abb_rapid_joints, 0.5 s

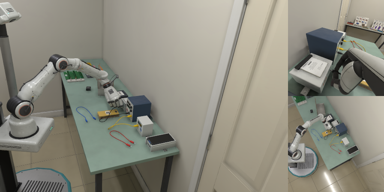R joints -51 45 77 -70 78 126, 632 440 36, 36 17 -91, 43 -90 0, 0, tips 24 53 154, 26 77 156, 9 64 89, -14 60 80, -29 54 76. Torso joints 459. Base. Camera 762 -1201 962, 3 90 -44, 100 1 9
MoveAbsJ [-51.4,45.0,76.9,-70.2,77.6,126.1], vmax, fine, tool0;
g_MoveTo 0.0;
Set_thumb [24.5,52.6,154.1];
Set_index [26.3,77.0,156.2];
Set_middle [9.2,64.1,89.0];
Set_ring [-14.0,60.1,80.2];
Set_little [-29.3,54.1,76.5];
Set_torso [459.3];
Set_base [0.0,0.0,0.0];

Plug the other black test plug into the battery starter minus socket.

MoveAbsJ [-51.7,49.0,70.3,-71.2,83.7,125.3], vmax, fine, tool0;
Set_thumb [27.9,74.4,142.3];
Set_index [30.3,56.6,143.3];
Set_middle [9.2,64.1,89.5];
Set_ring [-14.3,60.3,79.3];
Set_little [-28.2,54.8,76.8];
Set_base [0.0,0.1,0.0];
